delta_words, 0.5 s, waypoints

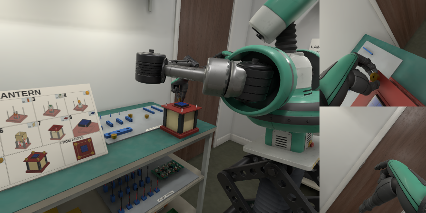R 399 86 1273, -40 76 51, -47 -65 60, 72, tips 16 -12 123, 15 106 123, 6 44 74, -10 40 66, -21 39 59. L 127 257 972, 0 100 -1, 32 -1 -95, 18, tips 16 -30 124, 24 -62 125, 6 -63 126, -10 -40 63, -21 -39 57. Base. Camera 416, 1 30 95, 100 -4 0

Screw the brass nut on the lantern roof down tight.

R right 0 close 1t500500500m500500500l500500500 L left 1 up 1 away 1 tipaway 1 cw 57 tipright 1 close 15t500485495i499508497m500508497r500500495l500499497 B500500500
